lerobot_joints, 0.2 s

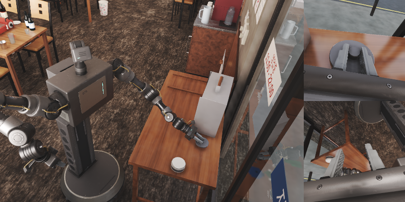R joints 9 134 -21 132 -31 45 -128, 301 -409 390, 0 44 -90, -100 1 0, 46. L joints 30 36 -46 63 14 -15 -126, 731 440 55, 94 9 -31, 10 -100 0, 24. Torso joints 771. Base. Camera 1003 -757 1411, -39 64 -66, 82 57 7
{"right_j1.pos": 9.5, "right_j2.pos": 133.7, "right_j3.pos": -21.4, "right_j4.pos": 131.7, "right_j5.pos": -31.0, "right_j6.pos": 45.0, "right_j7.pos": -128.0, "right_grip.pos": 42, "left_j1.pos": 29.9, "left_j2.pos": 35.8, "left_j3.pos": -45.9, "left_j4.pos": 62.9, "left_j5.pos": 13.5, "left_j6.pos": -14.9, "left_j7.pos": -126.0, "left_grip.pos": 22, "t1.pos": 771.3, "forward.pos": 0.0, "left.pos": 0.0, "turn_left.pos": 0.0}

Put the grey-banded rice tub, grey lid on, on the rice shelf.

{"right_j1.pos": 9.4, "right_j2.pos": 133.7, "right_j3.pos": -21.4, "right_j4.pos": 131.7, "right_j5.pos": -31.0, "right_j6.pos": 44.9, "right_j7.pos": -128.0, "right_grip.pos": 42, "left_j1.pos": 28.2, "left_j2.pos": 37.0, "left_j3.pos": -45.8, "left_j4.pos": 71.8, "left_j5.pos": 10.6, "left_j6.pos": -16.6, "left_j7.pos": -128.3, "left_grip.pos": 0, "t1.pos": 771.5, "forward.pos": -0.1, "left.pos": 0.0, "turn_left.pos": 0.0}
